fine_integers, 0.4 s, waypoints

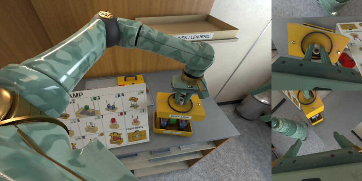R 572 -122 289, -16 47 -87, 95 31 0, 110. L 481 106 217, 0 1 -100, -55 84 1, 26. Base. Head 39 46. Camera 106 51 617, 54 44 -72, 63 -78 0
57190,-12166,28899,-15803,-21725,-4200,11000,48063,10639,21659,8985,-30075,-124,2560,0,0,0,6803,8022

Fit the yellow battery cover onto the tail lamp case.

57172,-12166,28910,-15804,-21727,-4201,11000,48060,10653,20805,8985,-30087,-126,0,-3,1,-1,6784,8020
